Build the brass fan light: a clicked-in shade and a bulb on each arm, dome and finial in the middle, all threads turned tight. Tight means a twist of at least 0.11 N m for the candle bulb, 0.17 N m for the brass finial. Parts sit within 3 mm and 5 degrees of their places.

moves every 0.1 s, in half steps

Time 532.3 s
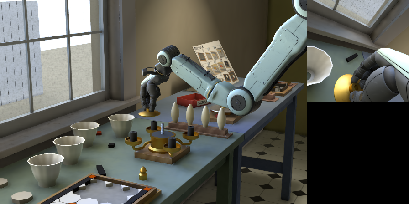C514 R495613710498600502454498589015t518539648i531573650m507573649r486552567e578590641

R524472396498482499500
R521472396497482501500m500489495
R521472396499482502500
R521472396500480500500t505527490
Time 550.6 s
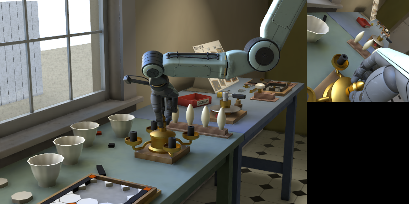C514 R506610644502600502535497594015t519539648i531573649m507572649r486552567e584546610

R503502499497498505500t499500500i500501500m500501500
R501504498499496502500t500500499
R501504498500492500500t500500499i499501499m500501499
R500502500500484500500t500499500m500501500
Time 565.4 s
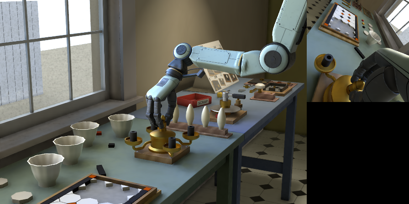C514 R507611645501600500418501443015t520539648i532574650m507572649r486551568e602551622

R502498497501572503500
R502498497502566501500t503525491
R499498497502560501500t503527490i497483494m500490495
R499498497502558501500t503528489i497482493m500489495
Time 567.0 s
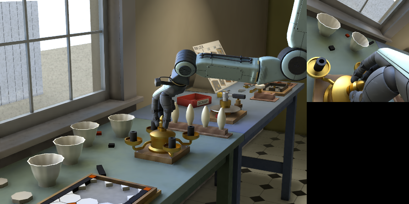C514 R507611644499600500462500592015t519539648i532574650m507572649r486552567e609553611

R498498499501578498500
R497498501501582498500
R497498501499586497500
R497498501499566497500
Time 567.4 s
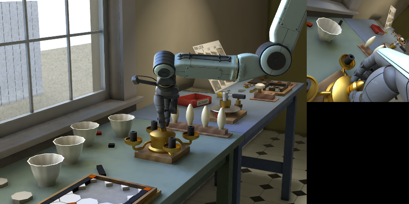C514 R507611644499600500523500597015t519539648i532574650m507572649r486552567e590548611

R498498499501530498500
R500498500
hold
Rt503525491i497484494m500491496
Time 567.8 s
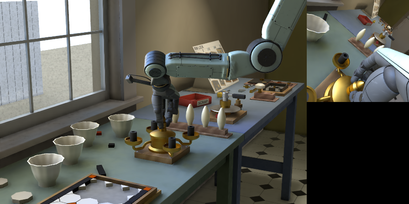C514 R507611644499600500535500593015t519539648i532574650m507572649r486552567e586547611

Rt501512496i498492497m500496498
R500498500500498500500t499500500i499500500m500499500
R500498500500496500500t500499500i500501500m500501500
hold
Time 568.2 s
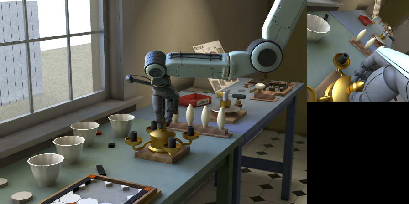C514 R507611644500600500534500594019t519537648i531576650m507574649r486552567e586547611

R500500500500494500500t500500499i500500499m500501500
R500500500500490500500t500499500i500501500m500501500
R500500500500468500500t500497500i500503500m500503500
R500500500500436500500i500503500m500503499
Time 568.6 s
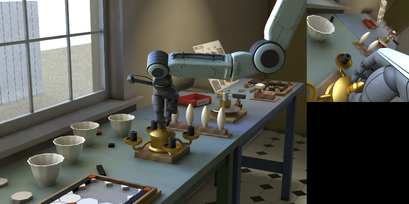C514 R506611644500600500522500597022t519535648i532577650m507576649r486552567e590548611

R503500499500420500500t500499500m500503499
R504498501500418500500
R503500499500422500500m500500501r500499503
R500500500501428503500t501499500i499500500m501500501r500498507
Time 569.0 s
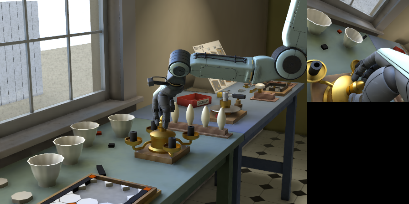C514 R507611644501600500463501593026t519534648i532579650m507579649r486551568e607553611

R501500503501432503500t501499501m501501501r500497508
R502500501499438502500r500498507
R502500501499442502500r500499505
R502500501501444503500r500500503
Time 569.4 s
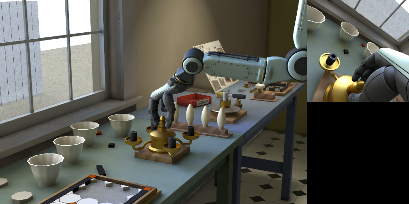C514 R507611644501600500424500565027t519533649i531579650m508579649r487548578e617554611

R500500500499448502500
R500500500500450500500r500500501
R499500502500450500500
R501500503500448500500
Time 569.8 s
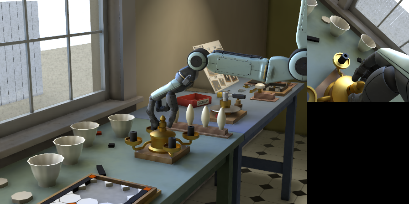C514 R507611644500600500405500531027t519533649i531579650m508579649r487548579e618554611

R501500503500448500500
R502500501500448500500
R502500501500446500500
R499500502500442500500
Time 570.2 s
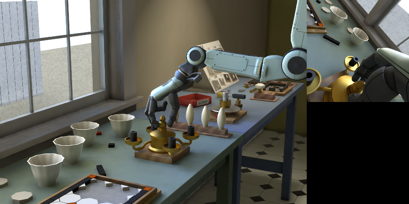C514 R507611645500600501400500491027t519533649i531579650m508579649r487548580e614553614

R499502502498438499500
R499500502498436499500
R499500502500428500500
R500500500501422498500
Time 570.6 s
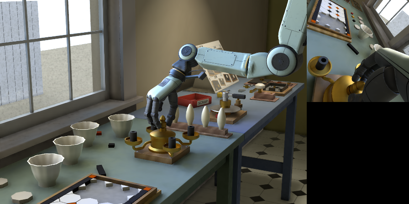C514 R507611645499600500417499444027t519533649i531579650m508579649r487548580e603551621

R499500502499418497500
R499500502499412497500
R499500502499408497500
R500500500499408497500
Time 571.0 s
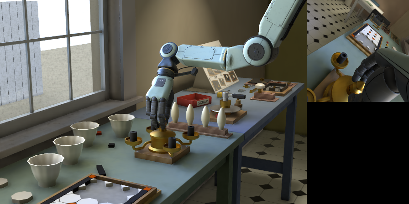C514 R507611645499600500469500405027t519533649i531579650m508579649r487548580e585544632

R500498500501408498500
R500498500501408498500
R498500499502410497500
R498500499502410497500
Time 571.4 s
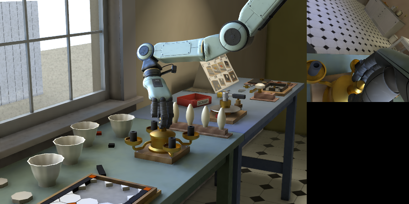C514 R506611645499600500536500407027t519533649i531579650m508579649r487548580e566532637

R499498497502408497500
R501498498504408498500
R501498498503416499500
R501498498501450498500
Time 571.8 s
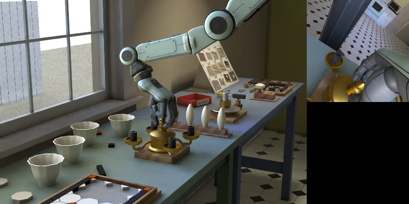C514 R506611645499600499586500449027t519533649i531579650m508579649r487548580e554524632

R500500500504482498500
hold
hold
hold
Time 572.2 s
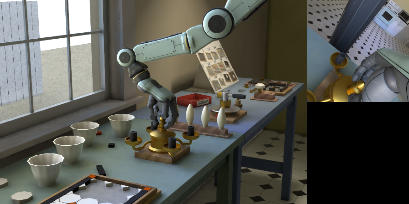C514 R506611645500600500590500456027t519533649i531579650m508579649r487548580e553523631

Ri500501500
R500500500500502500500t500504500i500497500m501497500
Rt500505500i500496500m501496500
R502500501500504500500t500505500m500496500
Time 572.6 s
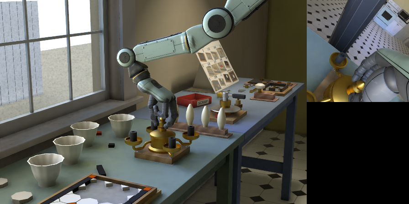C514 R506611645500600500590500456022t520536649i531577650m508577650r487548580e553522631

R502500501500504500500t500501500i500501500m500496500
R500500500500508500500t501508498i499497499m500497499
R500500500500520500500t503527490i498488496m499489495r500501497
R502500501500550500500t504534486i498483495m499485493r500500496
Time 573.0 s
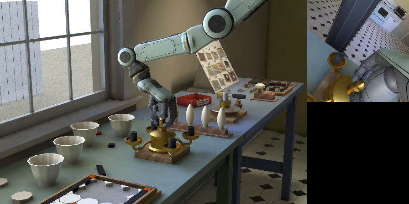C514 R506611645500600500585500448018t519538648i530576649m508574649r486548579e553523632

R502500501500578500500t505537484i498482494m499484492
R504498501499588502500t505540481i497479492m499482491r500500497
R504498501499590502500t506542479i496478491m499481490r500500497
R504498501499592502500t506540481i496479492m499482491r500500497
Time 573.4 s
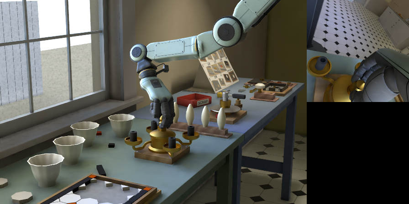C514 R506611645500600501539501408015t519540648i531575649m508574649r487549574e565531636

R503500499499592502500t506538483i497481493m499483492r500501497
R504500498499592502500t505535484i497482493m498484493r500501497
R504500498499592502500t505533486i497483494m499486494r500501497
R504498498499592502500t504531487i497484494m499487494r500501497
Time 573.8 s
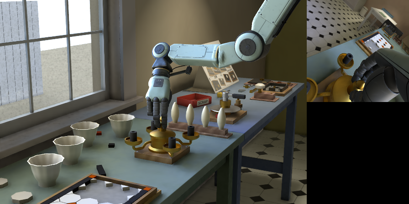C514 R507611645500600500471500404016t519540648i531576649m508573649r486550570e584543633

R502500497500592500500t504530488i498484495
R502500497502588501500t504529489i498485495m499488495r500502498
R502498497501584503500
R501500496501578503500t504528489m500489495
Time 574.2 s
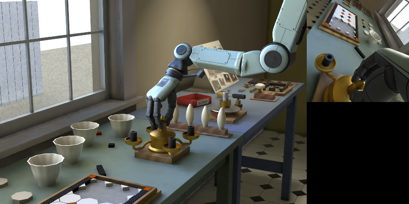C514 R507611645501600500418501443016t519540648i531576649m507573649r486552567e602551622

R501500496502570501500
R501498496502566501500t504529489
R499498497501562503500t504530488i497484495m500488495
R499498497501558503500
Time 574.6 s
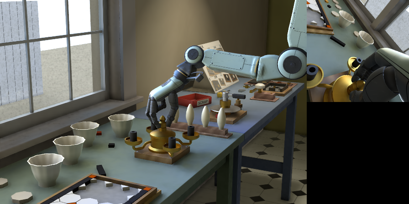C514 R507611645500600500401500490016t519540648i531576650m508573649r486552567e614553614

R499498497502556501500
R499500497502554501500
R498498496502552501500
R499500497500550500500
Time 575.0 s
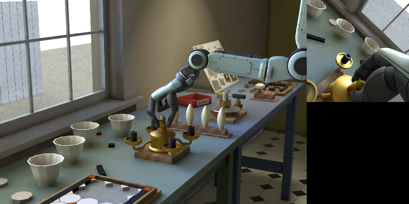C514 R507611645500600500405500531016t519540648i530576650m508574649r486552567e619554611

R498498499500550500500t504528489
R498498499503552499500
R497498498503554499500
R497498498500556500500
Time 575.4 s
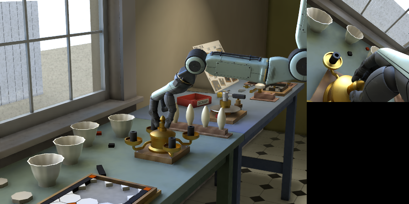C514 R507611644500600500424500565016t519539648i530576650m508574649r486552567e618554611

R498498499500558500500
R498500499500562500500
R498500499501568498500
R497498501501574498500
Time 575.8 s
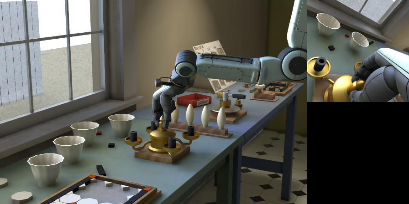C514 R507611644499600500462500593016t519540648i530576650m508573649r486552567e609553611

R497500501499578497500
R497500501498582499500
R497500501498584499500
R497498501499564497500
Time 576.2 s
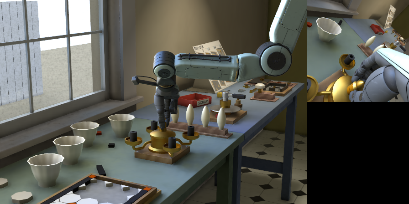C514 R507612644498600500523500597016t519539648i530576650m508573649r486552567e591548610

R499498502499530497500
hold
Rt504527490i498485495m499489495
Rt504526490i499486495m499490495
